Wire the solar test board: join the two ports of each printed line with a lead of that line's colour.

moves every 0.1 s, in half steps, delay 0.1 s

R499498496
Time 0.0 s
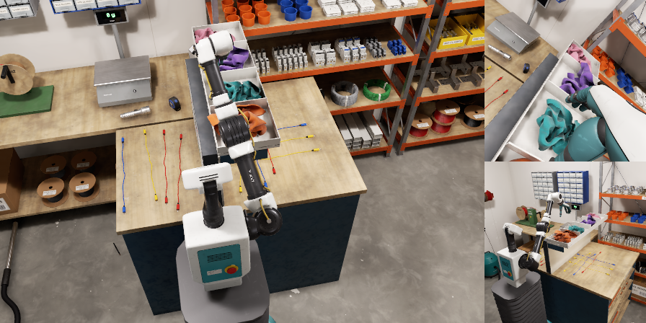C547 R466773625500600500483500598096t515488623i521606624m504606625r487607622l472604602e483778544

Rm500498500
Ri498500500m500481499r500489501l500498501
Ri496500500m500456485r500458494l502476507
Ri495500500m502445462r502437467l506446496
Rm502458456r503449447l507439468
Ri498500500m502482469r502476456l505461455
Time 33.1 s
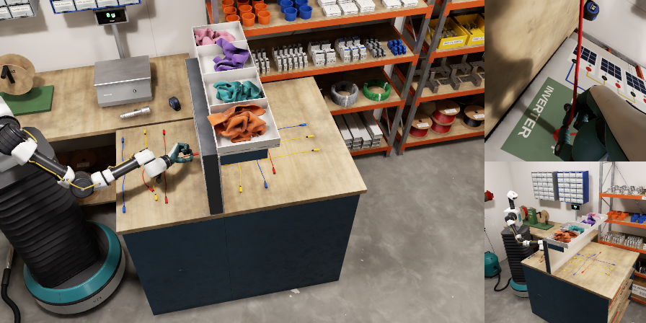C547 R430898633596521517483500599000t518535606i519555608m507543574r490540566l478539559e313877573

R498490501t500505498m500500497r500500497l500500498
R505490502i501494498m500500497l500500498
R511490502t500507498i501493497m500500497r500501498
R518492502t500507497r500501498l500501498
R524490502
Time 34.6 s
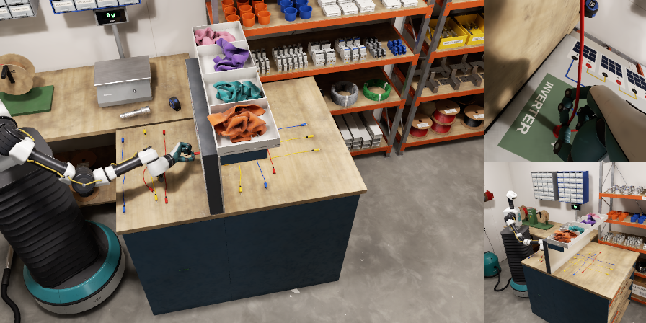C547 R433897634596522518482499598000t519537602i526554604m507545564r490543557l478542552e318873576

R501494502t502498500i501500500m500500501
R499490503t503496501i504501499m500500501
R498490501t502496502i503502500
R492484501498496501500t501497501
R481474501498490505500t499496502i499504502m500499503r500500502l501500502
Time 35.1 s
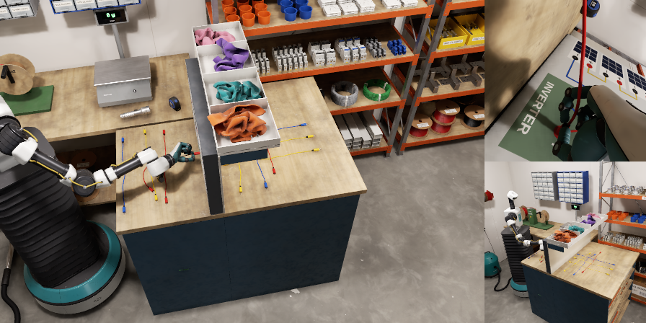C547 R433897634596521517483500598000t520535602i527556604m507545564r490542558l478541552e316875575

R453460506495476510500t498497503i495505503m500499505
R424454513495464515500i493505503m499499507r500499506l501499505
R403458527494458517500i494504502m499500506
R392472542494458517500r500499505l500500503
R387486552493460515500i497501500m500500502l500500502
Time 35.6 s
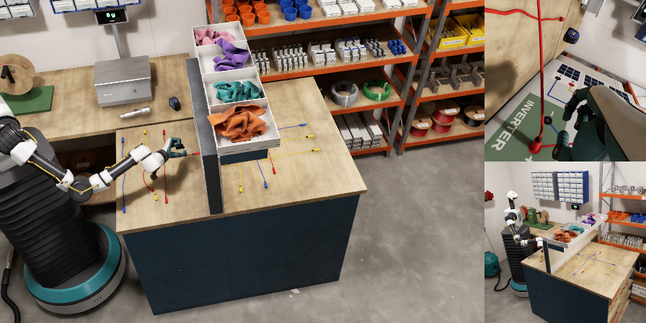C547 R419889637588531537461501592007t518531606i521562608m506543572r490541563l479540557e314875565

R386496554492462513500t499499501
R387502558492464513500m500500501r500500501
R390506559492466513500l500500501
R392510560493468511500
R392514560493470511500l500499501
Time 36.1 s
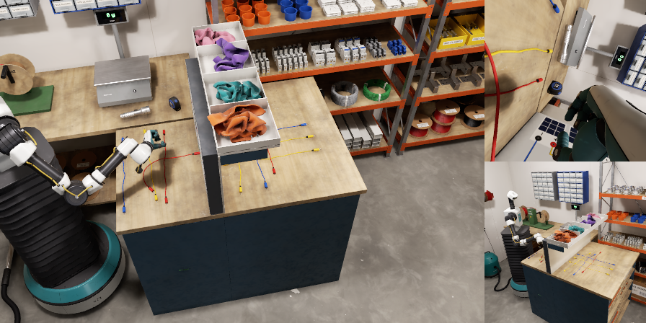C547 R389890651567544559433501575008t517530607i518563608m506543574r490541566l478540559e308880565

R392516560493470511500
R396518559491470510500
R397520561491468510500
R397522561491468510500
R397528561491468510500
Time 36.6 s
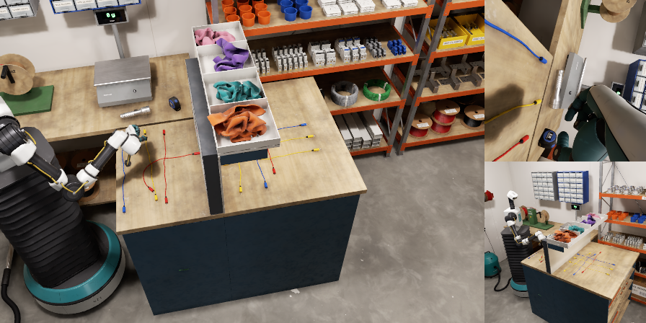C547 R361895667545554571416499554008t517530607i518563608m506543574r490541566l478539560e298887579

R402532559489466510500
R406542558487460511500
R417550552486458509500
R441550536486464509500
R471538519489472506500
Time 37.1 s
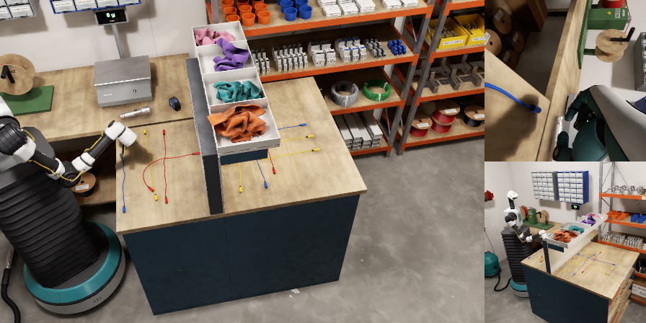C547 R336906682515564575403495524008t517530607i518563608m506543574r490541566l478539560e288888600

R491520505494484502500
hold
R497498499
hold
hold
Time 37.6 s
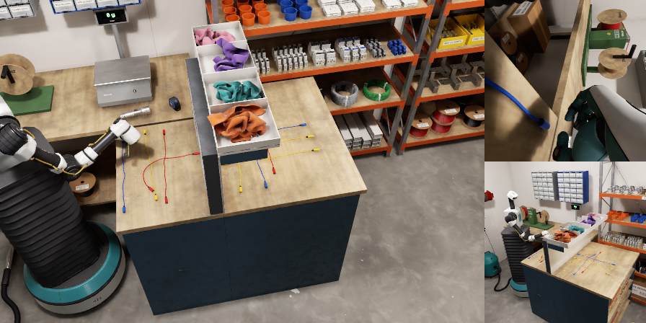C547 R332912684504568573401493511008t517530607i518563608m506543574r490541566l478539560e290885605

hold
R499498503
hold
R498498501
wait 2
R498506501
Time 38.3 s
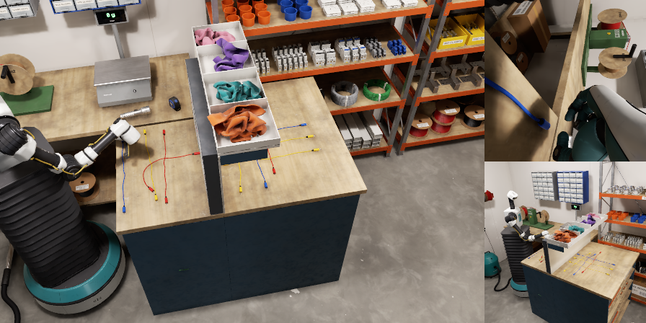C547 R332912684504568573401493512008t517530607i518563608m506543574r490541566l478539560e290885606

R498516501
R498524501500498500500
R497526499500496500500
R498528501
R498526501
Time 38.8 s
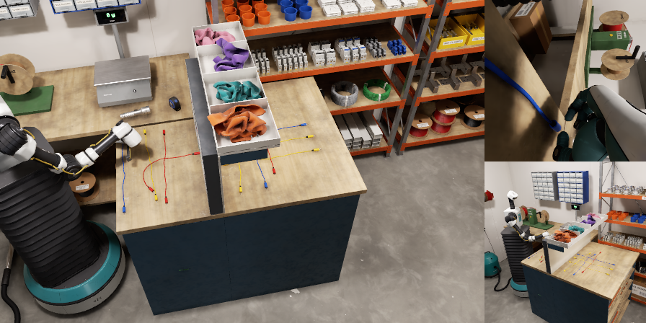C547 R332918684502568573401493510008t517530607i518563608m506543574r490541566l478539560e290885606

R498520501
R497512499
R497506499
hold
Rt502500501
hold
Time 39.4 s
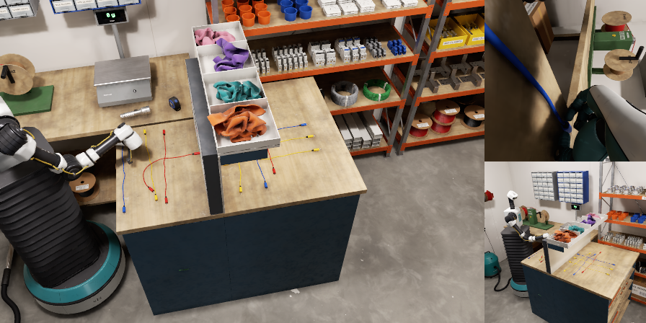C547 R332922684503568574401493510007t516531606i518563608m506543574r490541566l478539560e290885606

Rt502504501i500495500
hold
Ri501495500
Rt502503500i501495500
Rt502502499i501495498
Rt503512493i503486492m500500498r500500498l501501498
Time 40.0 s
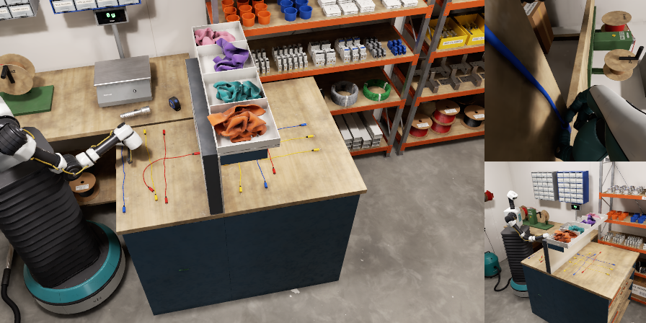C547 R332922684503568574401493510002t516534606i518560608m506543574r490541566l478539560e290885606

Rt504521486i505479484m500500497r500500497
Rt503522485i504477483m500500497l501501497
R499504496t503523485i502476482m500500497r500500497
R497490499m500500497r500500497l500500498
R500472500499500498500m500500497l500500498
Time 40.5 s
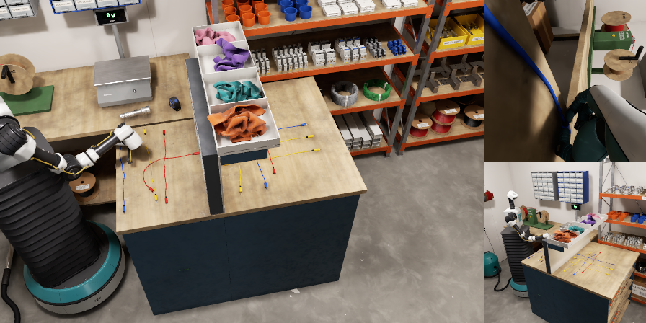C547 R332922684502568573401493510000t517536606i519559608m506543570r491541562l479540556e290885606

R512436498493504492500t503522485i505477482m500500497r499500497l500500498
R527406492484512485500t503518488i504480486m500500497l500501498
R552404479475522473500t502514491i503484489m500500497r500501497l500501498
R575418466471528466500t502511493i503486491m500500497r500501497l500501498
R589428453468532465500t502514491i503484489m500500497l500501498
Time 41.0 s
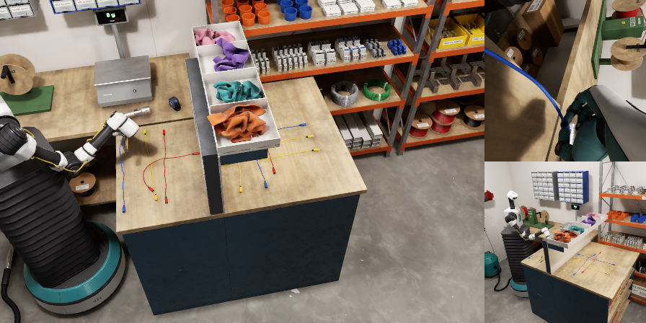C547 R341904681520575563403509521001t518536606i518559609m506544565r490541558l478541553e291884608

R591434441471534466500t502517489i504482487m500501498r500501498l500501498
R589436434475534467500t502520487i505480485
R583436429478532468500t502522485i505478483r500502499
R575434426480532469500t503524483i506476481m500501500
R571430421483534470500i506476481
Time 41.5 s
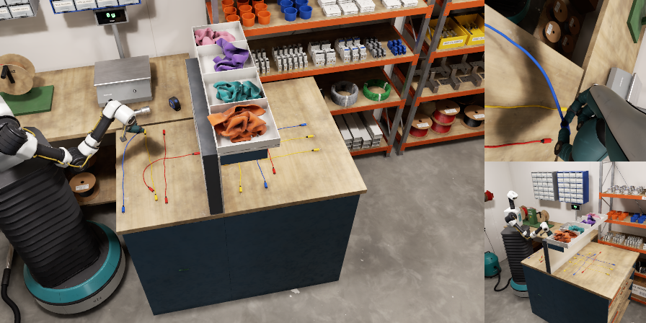C547 R366888663557575533420543541001t518535606i518559608m506544563r490543556l478542551e298879611

R565428421485532471500
R560426419485532471500
R553422417487532471500
R546420415487532471500
R541418415490532472500
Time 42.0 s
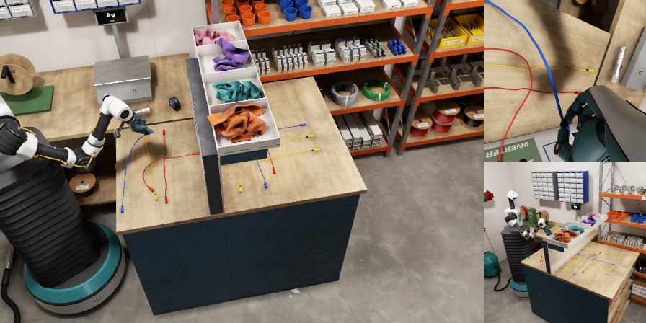C547 R383868641580559505448566554001t519535606i518558608m506545563r490543556l478542551e307876607

R537416414492532471500
R530416413494532470500
R524414413495534470500
R517412411495534470500
R512410410497534469500
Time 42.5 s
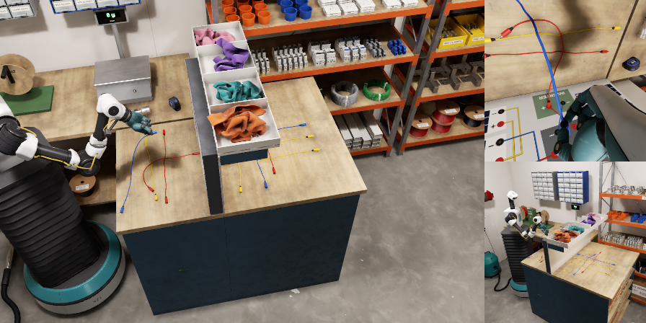C547 R392849619590539479480577560001t519535606i518558608m506545563r490543556l478542551e315872600

R504408411498534467500
R497408410498534467500t501522484i506477482
R489410410500534466500t500518488i505480486m500500499
R485410412502536463500i504481486
R476414417503536461500
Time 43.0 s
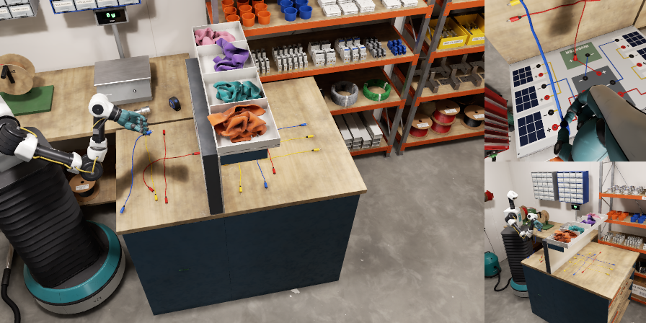C547 R393822591585510449526577559002t519535606i518558608m506545562r490543556l478542551e323867589

R471418421503536461500t500521486i505479484
R467428431505534462500t501523484i505477481m500500501
R464436443505534462500t502523483i505476480
R466448459506530464500t503522485i505477481
R469460473505526466500i505476481
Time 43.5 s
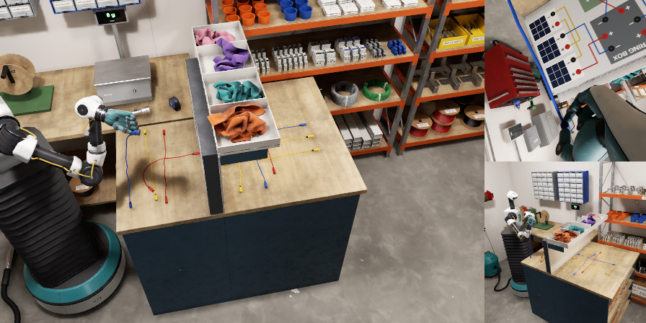C547 R385803572564487425567557547001t516536606i519559609m506545563r490543556l478542551e326864579

R476474485503522473500t503523484i505476480
R483484494503516480500t503521486i505477482
R487490500503512484500t502517489i504480485m500500499
R492496507502508489500t501513492i503484488m500501498r499501499l500501499
R500512523t501509495i503487491
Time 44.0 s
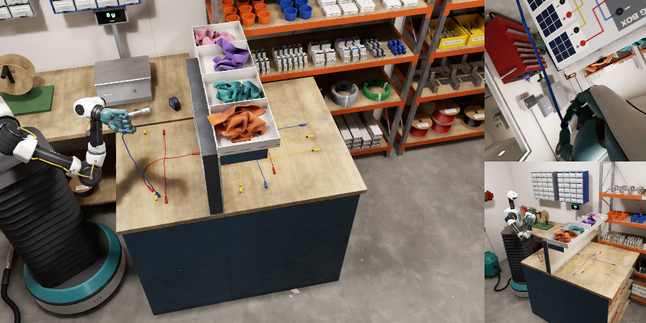C547 R380798568548479415584540537001t516536606i519559609m506545562r490543556l478542551e324867581

R507528538498498501500m501500500
R512542551498494505500t501510495m500499501l501499500
R516550560498490507500
R516556569500488511500r500499501
R518562572498486513500
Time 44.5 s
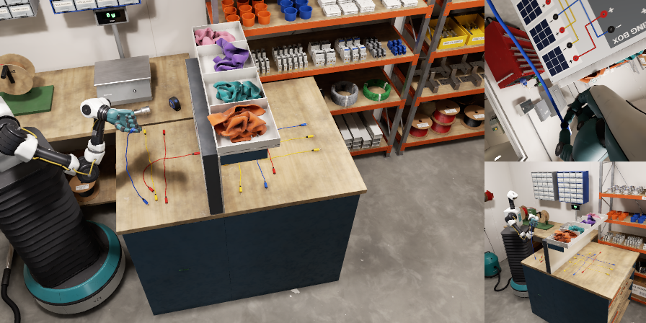C547 R384808580552479417581543540002t516535606i518558608m506545562r489544555l478542550e316873592

R518568579499482515500
R518576585500478517500
R521580588501474521500
R521576582501474521500
R513548553501484515500t501512494i503486490m500500501l500500501
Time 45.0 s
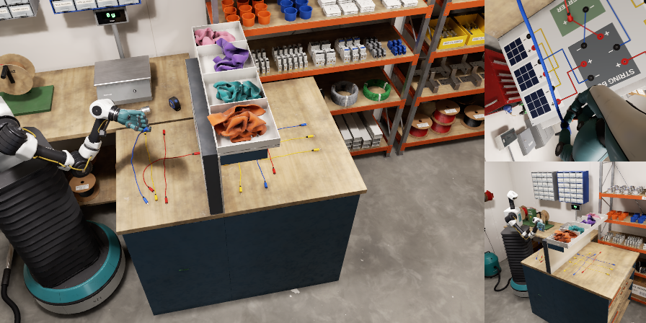C547 R390828602569489428564555554002t516535606i518558608m506545562r490543556l478542550e303879605

hold
R498498501501498502500t501514492i503484488
Rt500510495i502487491
Rt501510495
Ri499488492
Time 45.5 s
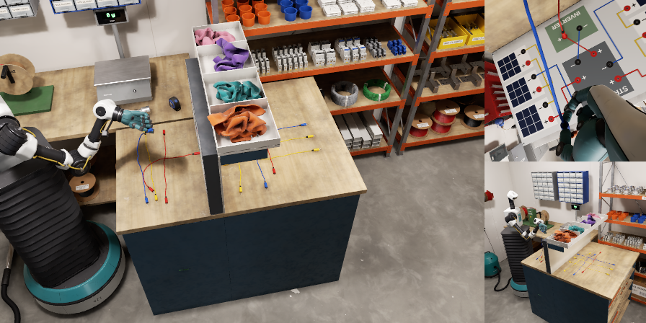C547 R392833606573493432559558557000t515536605i524557608m506545563r490543556l478542551e300880607

Rt503510496i496490494
R496494501
R496494499
Rt505510496i495490493
hold
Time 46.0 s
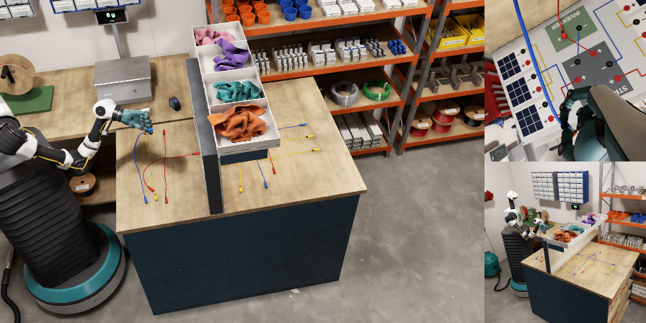C547 R392833606573493432559558557000t514537605i525556608m506545563r490543556l478542551e300879608

R496496501
Rt505510496i495489492
hold
R504516518502494506500
R520550548506482517500t506511495i498487491
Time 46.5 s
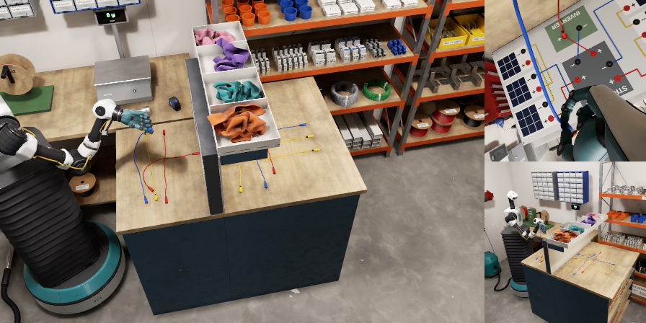C547 R392833607573493432558558557000t515536605i523557608m506545563r490543556l478542551e300879608

R536578570509472524500
R544588575512470528500t506513494i500486490
R548590568514472527500t503517491i503485490
R551592564518472525500t501520488i504483488
R552594560518474525500t501522486i505481486
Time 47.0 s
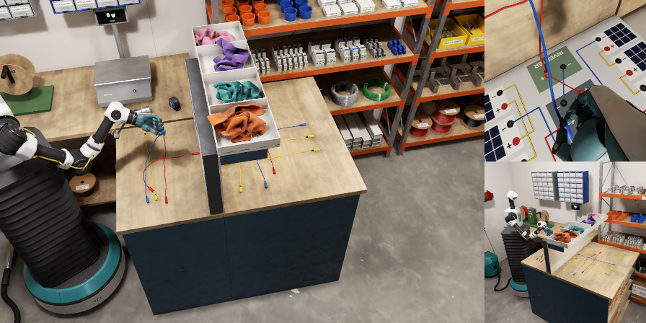C547 R403856625586516451530561573001t521535607i519557608m506545563r490543556l478542551e301879607

R549594559520478527500t501524484i504479484
R548596555522478526500t502526482i506477482
R545600554525480527500t501525482
R544600550530480530500
R544598546536482534500
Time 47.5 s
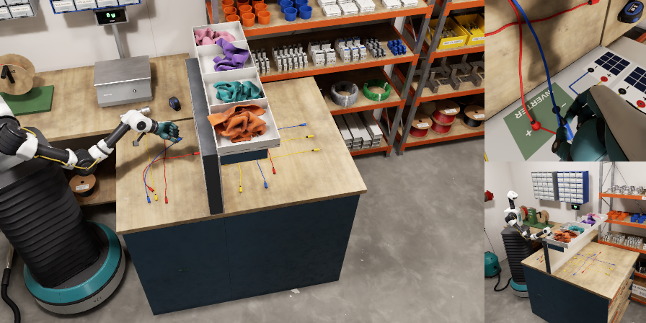C547 R416883640585545473501549587000t522536607i519557607m506545563r490543556l478542551e309875604

R539576532534484535500
R532542518527490528500
R520512508519494517500
R508498504
Rt499523483i505478483
